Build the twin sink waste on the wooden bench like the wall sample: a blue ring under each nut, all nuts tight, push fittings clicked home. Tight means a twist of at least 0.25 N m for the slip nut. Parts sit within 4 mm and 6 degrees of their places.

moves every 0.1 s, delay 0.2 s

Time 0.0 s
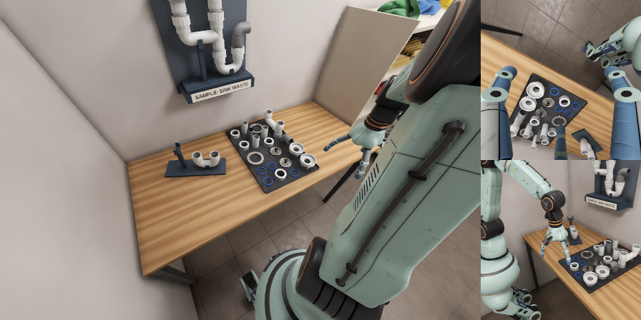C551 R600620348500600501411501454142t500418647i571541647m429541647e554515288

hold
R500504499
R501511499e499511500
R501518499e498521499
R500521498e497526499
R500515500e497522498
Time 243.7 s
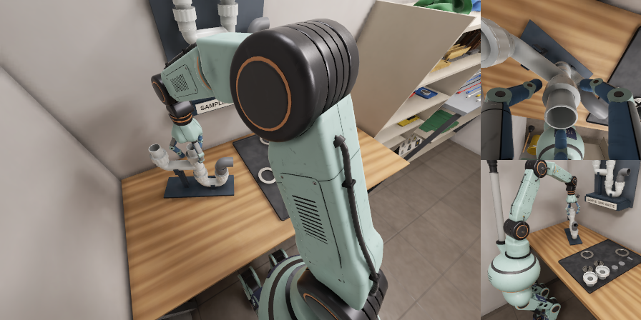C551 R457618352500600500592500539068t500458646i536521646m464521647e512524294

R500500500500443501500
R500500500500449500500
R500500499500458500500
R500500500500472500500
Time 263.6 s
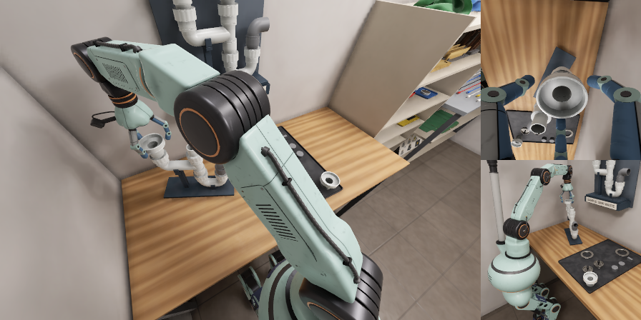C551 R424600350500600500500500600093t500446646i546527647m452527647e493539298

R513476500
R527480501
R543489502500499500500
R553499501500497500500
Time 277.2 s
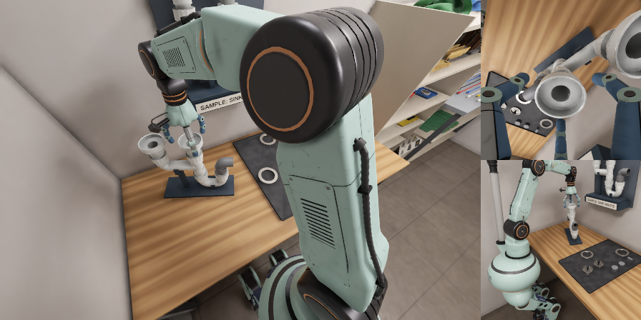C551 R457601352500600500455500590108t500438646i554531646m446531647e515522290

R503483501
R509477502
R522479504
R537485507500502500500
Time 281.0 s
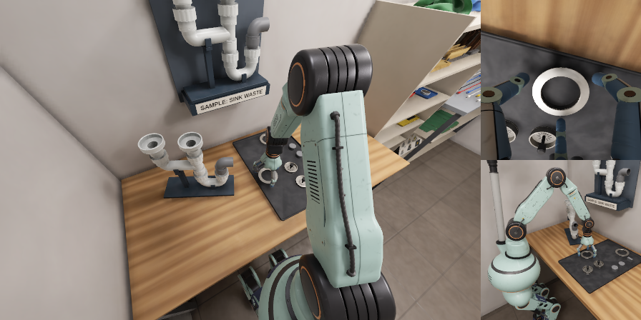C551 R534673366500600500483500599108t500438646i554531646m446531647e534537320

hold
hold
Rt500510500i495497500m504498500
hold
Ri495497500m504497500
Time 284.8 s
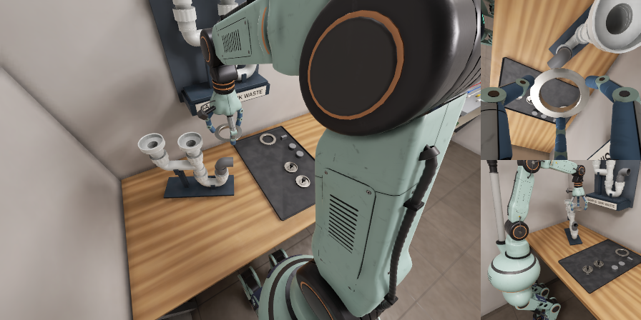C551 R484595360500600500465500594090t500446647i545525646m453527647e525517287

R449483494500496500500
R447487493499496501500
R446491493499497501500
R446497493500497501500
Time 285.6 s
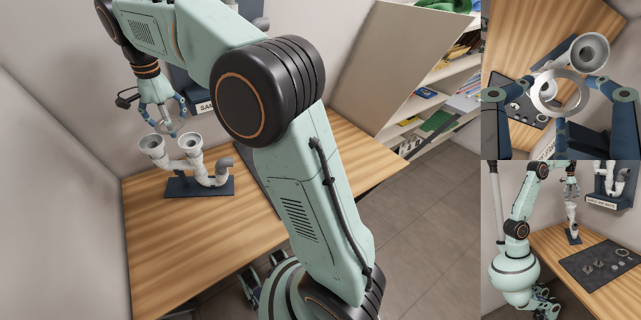C551 R438586354500600500455500589090t500446647i544526646m453526647e500533297

R480511498
R492506499
Ri497498500m505499500
R500499500
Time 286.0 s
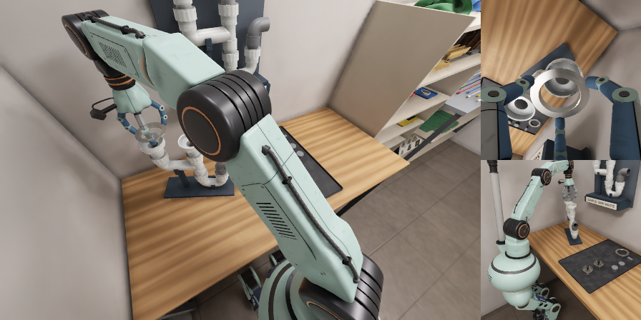C551 R426591353501600500454500589090t500446647i544526646m453526647e492540299

hold
hold
R497502497504500498500
R495505495508500496500
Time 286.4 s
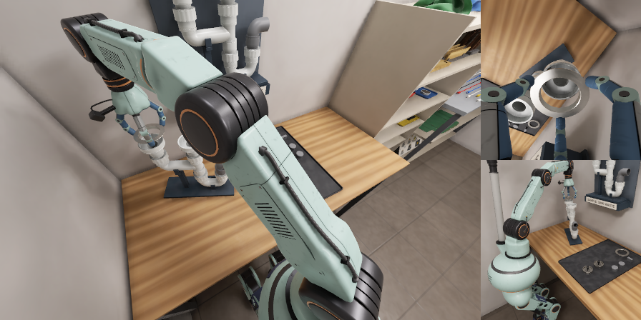C551 R426592353500600500454500589090t500446647i544525647m453526647e492540299

R495507495508500495500
R497507497506499496500
R499507499504500498500
R500506499
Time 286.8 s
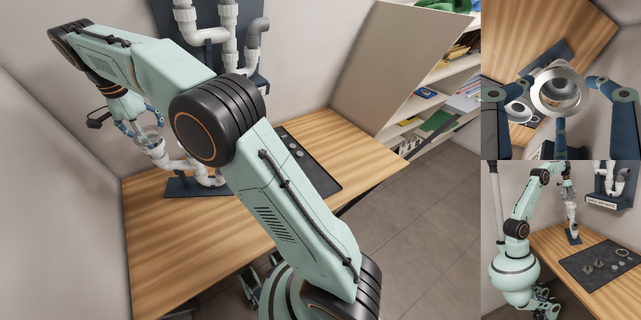C551 R424594352506599510454494588090t500446647i544525647m453526647e491539296

R500505499499500500500
R500504499498500501500
R500503500496500502500
R500502500495500503500
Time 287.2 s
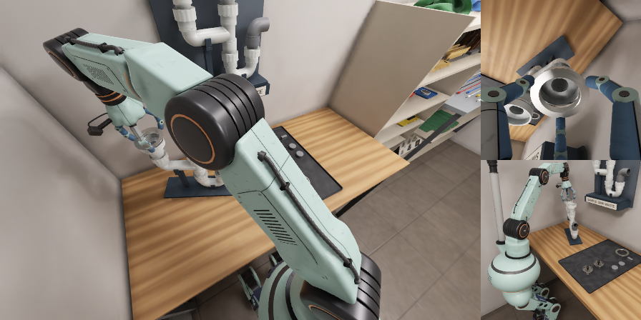C551 R424596351507599511453493588090t500446647i544525647m453526647e491538295

R500503501494500504500
R501504501494500504500
R501505501495500503500
R500506501
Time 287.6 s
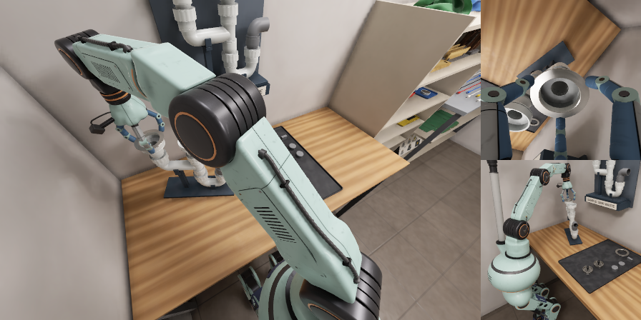C551 R424598351502600504454498589090t500446647i544525647m453526647e492539297

hold
R500501500
hold
hold
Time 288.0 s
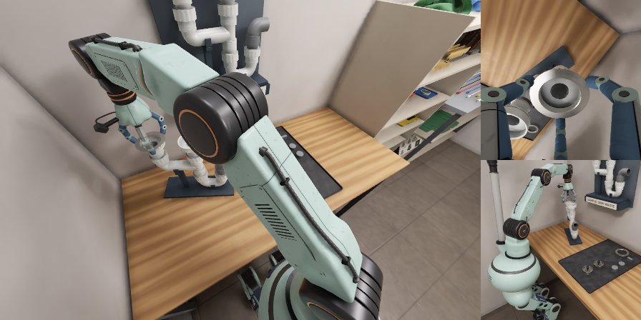C551 R424599351500600500454500589091t500446647i545526647m452527647e492539298

Rt500501500i498499500m502499500
Rt500501500i500500501m500500501
Rt500498500i502501500m498501500
Rt500495500i504502500m496502500
Rt500491500i509505500m493504500
Rt500494500m495504500
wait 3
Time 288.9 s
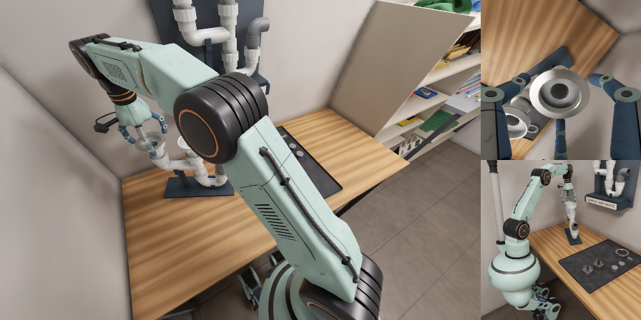C551 R424599351500600500454500589107t500438647i553530647m447530647e492539298

hold
R500496500
R500489500
R503477500
R509464500
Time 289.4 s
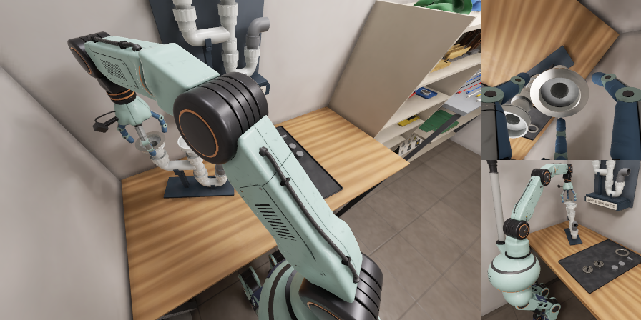C551 R424597351500600500454500589108t500438647i554531647m447531647e492539298

R519461502
R532470505
R541486510499499500500
R546503514
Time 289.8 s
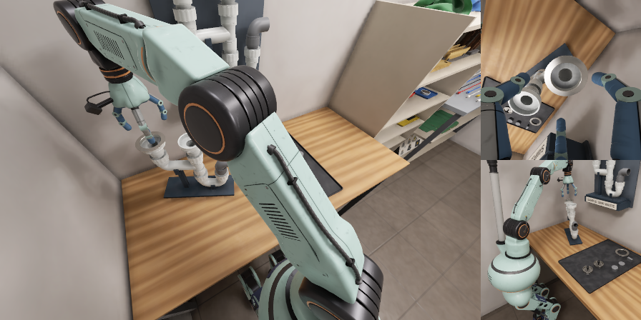C551 R432583352500600501454499589108t500438647i554531647m447531647e498534297

R547515518
R546522520
R543527520
R541530520
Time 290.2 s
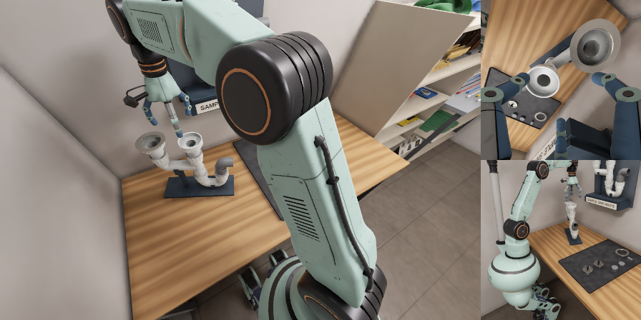C551 R452588359499600500453500588108t500438647i554531647m447531647e510526295

R538531521
R537532522500499500500
R537533522
R537534523
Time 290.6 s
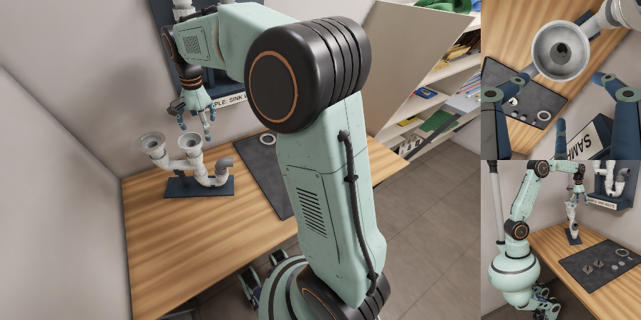C551 R469601368499600499452500588108t500438647i554531647m447531647e517525298

R535534524
R534535524
R534535524501499499500
R534534524501499500500
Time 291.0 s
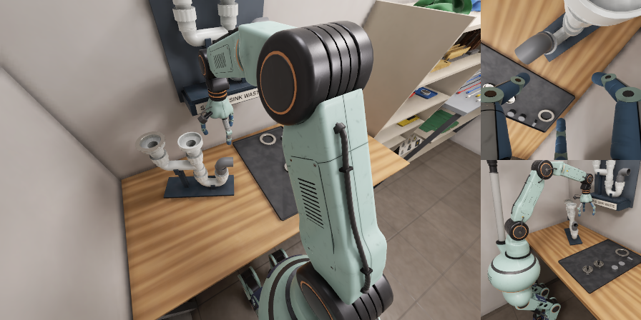C551 R485616378499600499452500588108t500438647i554531647m447531647e520528304

R534534525502499501500
R534534526504500501500
R534534526505500502500
R533533527505499502500
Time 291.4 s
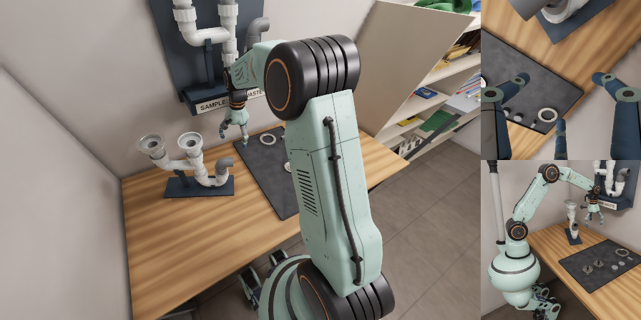C551 R500632389498600502451497587108t500438647i554531647m447531647e524533313

R533533528505499502500
R532532529505500503500
R532530530505500502500
R533529531505500502500
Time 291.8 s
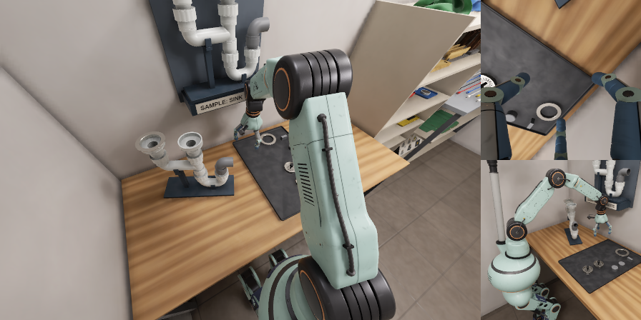C551 R515646402494599509451490586108t500438647i554531647m447531647e529541322

R532527533505500502500
R533525534506500503500
R532522535506500502500
R531517537503500501500
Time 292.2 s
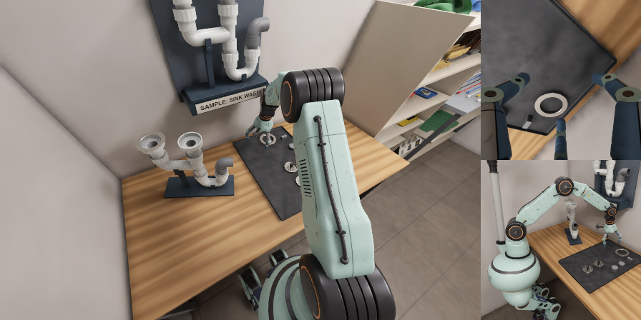C551 R529658416491598516451482585108t500438647i554531647m447531647e536552332

R525511533500500500500
R517506523497500498500
R508501512497500497500
R503500505
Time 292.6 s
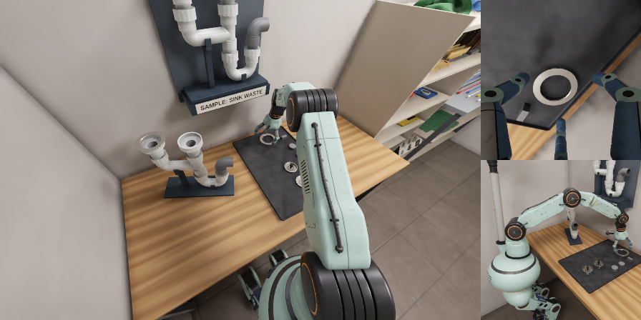C551 R540663429491598515451482585108t500438647i554531647m447531647e542568340

R500500501500500500500
hold
hold
hold
R500507500498500499500
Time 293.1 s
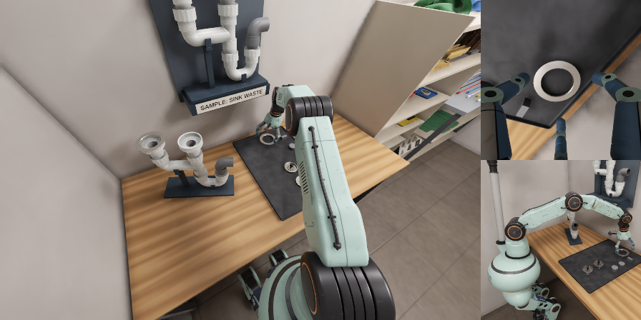C551 R541663430492599514451484585108t500438647i554531647m447531647e543570341

R500514500496500498500
R500520500494500497500
R500520500494500496500
R500516500493500496500
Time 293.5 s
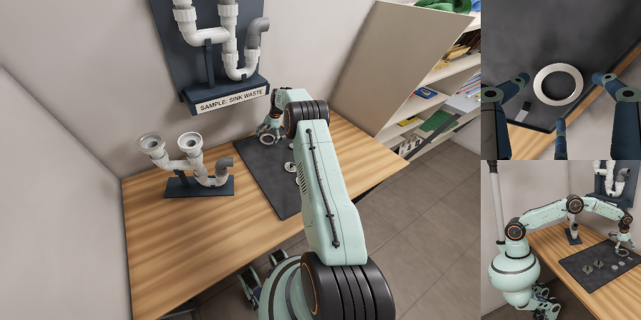C551 R541668430495599509450490586108t500438647i554531647m447531647e542577343

R499510500493500496500
hold
R500501500
hold
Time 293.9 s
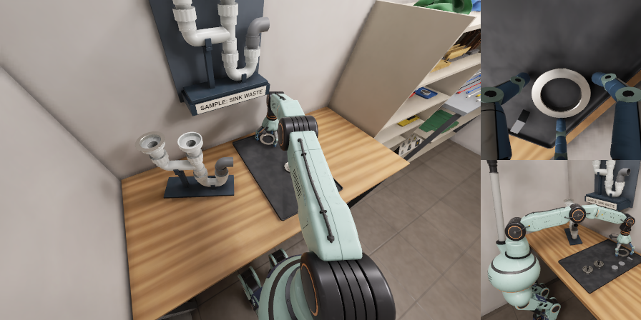C551 R541673430500600500450500587108t500438647i554531647m447531647e541590346

hold
Rt500508500i497498500m503498500
hold
Ri497498500m503498500
Rt500501500i497498500m504498500
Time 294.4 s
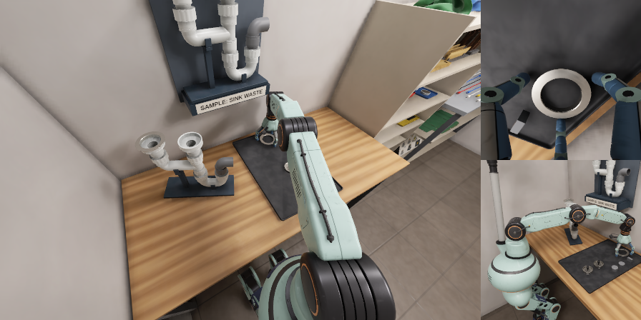C551 R541673430500600500450500587104t500442647i553530647m448530647e541590346

Ri497498500m504498500
Ri496498500m504498500
Rt500501500i496498500m504498500
Rt500502500i496498500m504497500
Rt500503500i496498500
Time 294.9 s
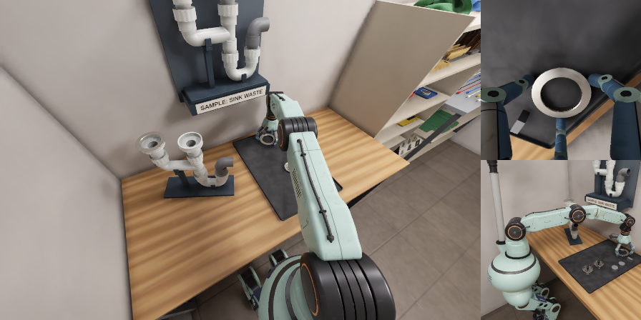C551 R541673430500600500450500587094t500445647i548527647m453527647e541590346

Rt500499500i499500500m500499500
Rt500501500i496498500m504498500
hold
Rt500503500
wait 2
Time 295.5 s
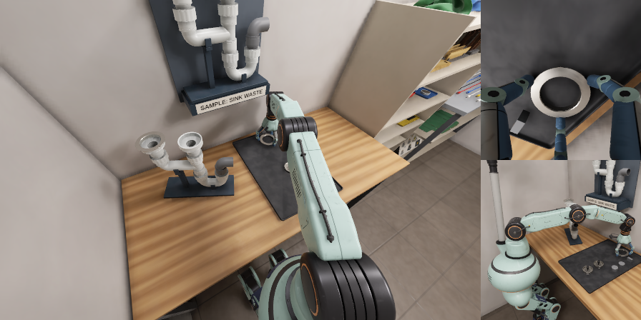C551 R541673430500600500450500587091t500446647i547526647m454526647e541590346

R500496500504500502500
R500490499508500505500
R500483493509500505500
R498479486508500504500
R492473476505500503500
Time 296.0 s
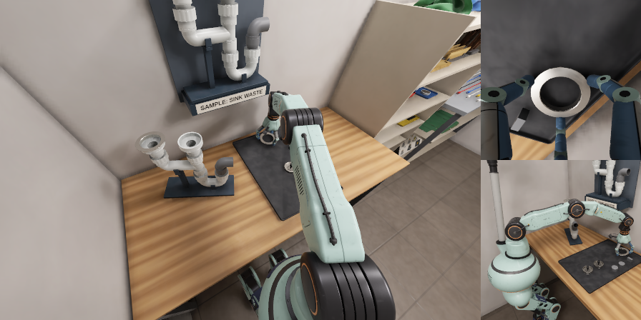C551 R541669429495599509450489586091t500446647i547526647m454526647e542576343

R486468468
R482465465498500499500
R481465466494501497500
R479465467492501496500
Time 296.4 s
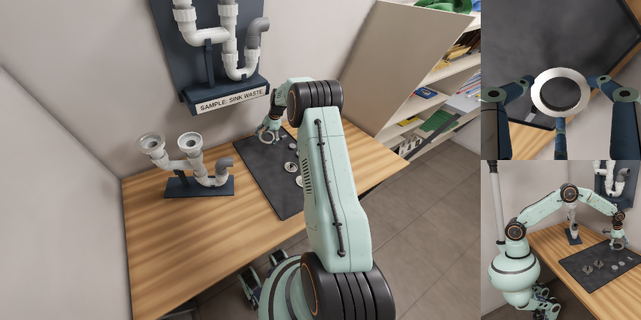C551 R536656417493599514450484585091t500446647i547526647m454526647e539553333

R478465468492501496500
R476464469493501497500
R476464470493501497500
R475464470
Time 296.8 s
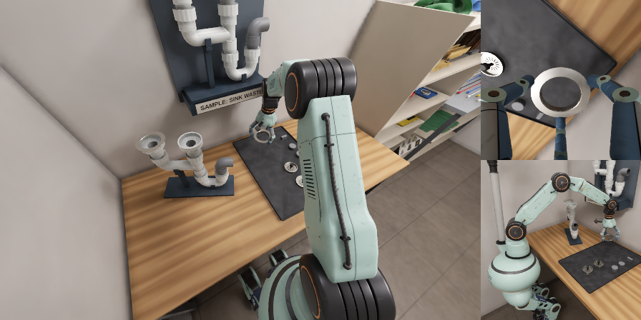C551 R526641403498600505451495587091t500446647i547526647m454526647e533540323

R474465471497500499500
R473465471
R472465472499501500500
R471465472i497497500m504499500
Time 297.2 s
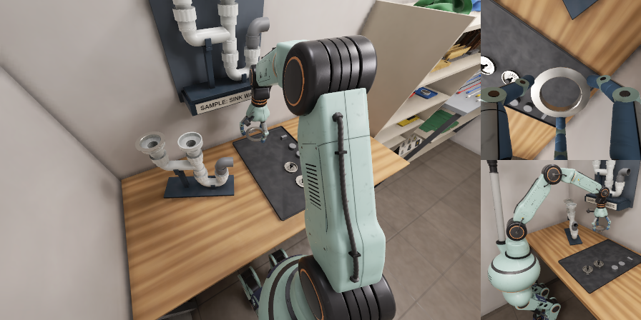C551 R515625390500600501452499588091t500446647i547526647m454526647e529530311

R470466472499501500500
R469467473
R468468474499501500500
R467469474
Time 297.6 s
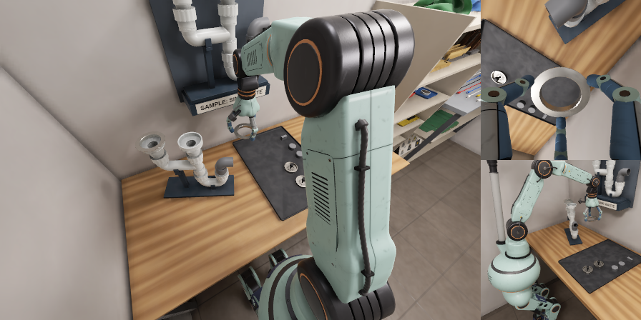C551 R502611378500600500453500588091t500446647i547526647m454527647e527523299

R466470474
R464472475500501500500
R462475475
R459479476
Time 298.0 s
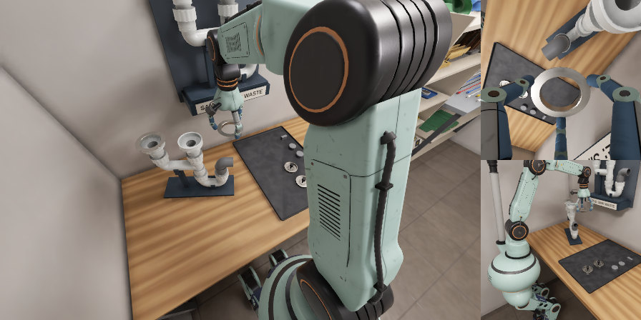C551 R486598367500600500454500589091t500446647i547526647m454527647e525519291

R457482477
R457490480499501500500
R459497483
R468502489i496499500m503498500
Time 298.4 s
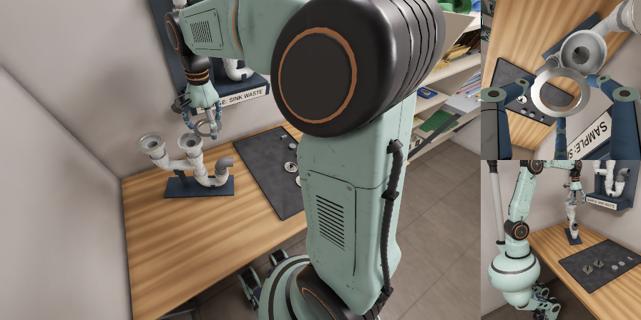C551 R468590357501600500455500589091t500446647i547526647m454527647e520519289

R480504494
R491503497
hold
hold
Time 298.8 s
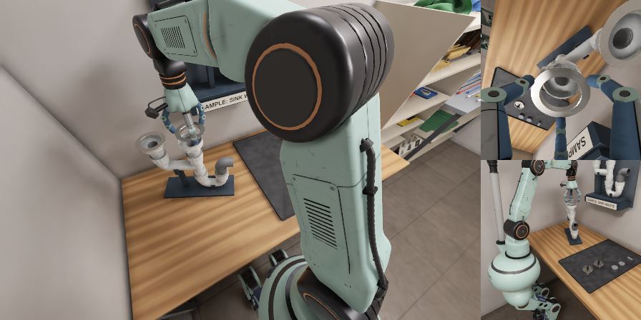C551 R458591353501600500456501590091t500446647i547526647m454526647e516521290

hold
hold
R499503499504500498500
R497506498508500496500
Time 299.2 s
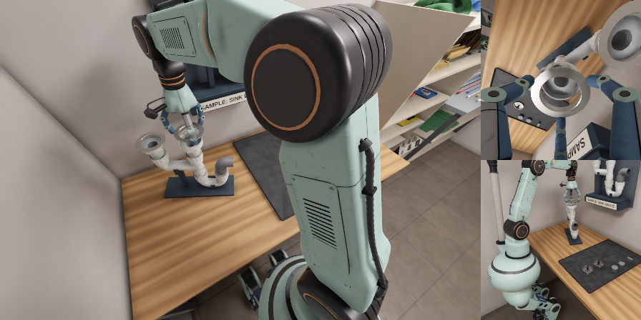C551 R458591353500600500456500590091t500446647i547526647m454526647e516521290

R496508496509500495500
R497508497507500496500
R499507499
R500506500501500499500
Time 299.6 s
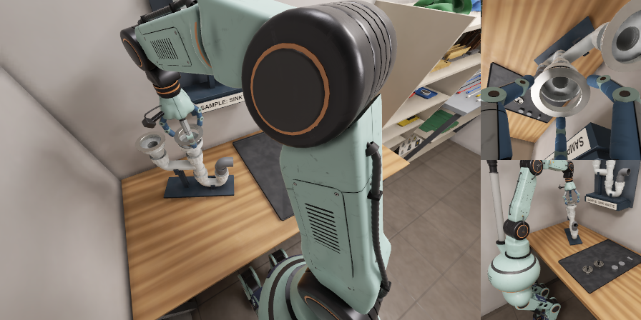C551 R457594353507599511455493589091t500446647i547526647m454526647e515520287

R500504499499500500500
R499503498498500501500
R500503499497500502500
R500503500495500503500
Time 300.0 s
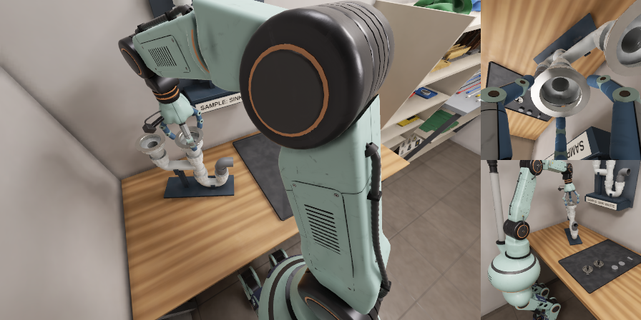C551 R457596352507599510455494589091t500446647i547526647m454526647e515520287

R500503502494500504500
R501504502494500504500
R501506501496500503500
R501506501498500502500
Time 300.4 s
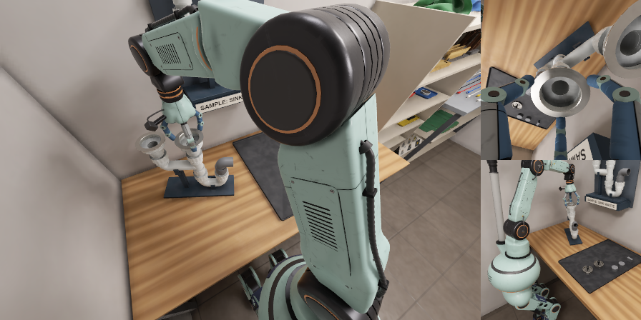C551 R457598352501600502456498590091t500446647i547526647m454526647e515521289

hold
R500501500499500500500
hold
hold
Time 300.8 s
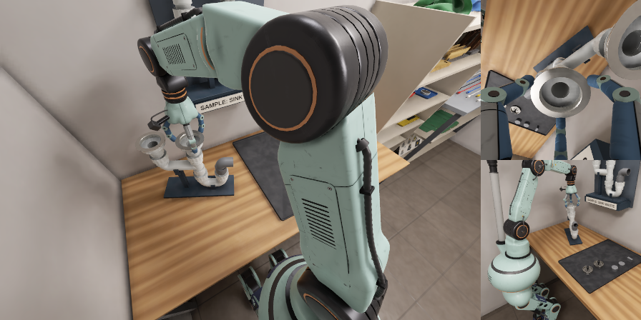C551 R457599353500600500455500590091t500446647i547526647m454526647e515521290

Rt500502500i498498500m503499500
Rt500501500i499499500m501500500
Rt500499500i501501500m499501500
Rt500496500i503502500m497502500
Rt500495500i504503500m495502500
Rm495502500
Ri503502500
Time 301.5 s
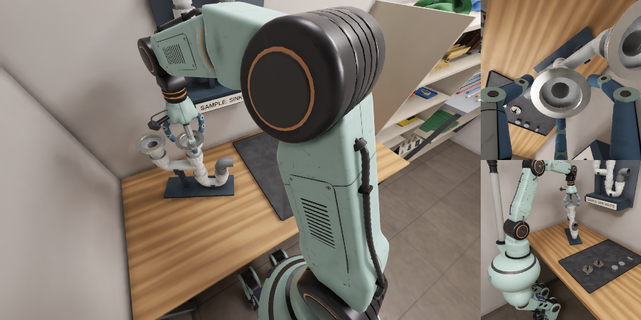C551 R457600353500600500456500590097t500442647i549528647m452528647e515522290

Rm498501500
R500499500
R500495500
R500491500
R500489500
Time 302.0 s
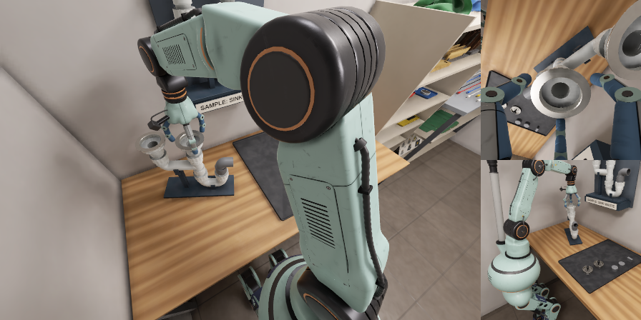C551 R457599353500600500456500590103t500441647i552529647m448529647e515522290

R500490500
R500494500
R500498500
hold
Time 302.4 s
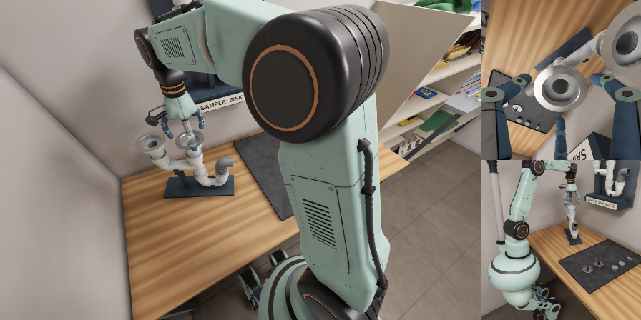C551 R457595353500600500456500590103t500441647i552530647m448529647e515521290

hold
R500492500t500513500i491495500m509495500
R501483500
R505475501i491495500m510495500
R512473503i490495500m510495500
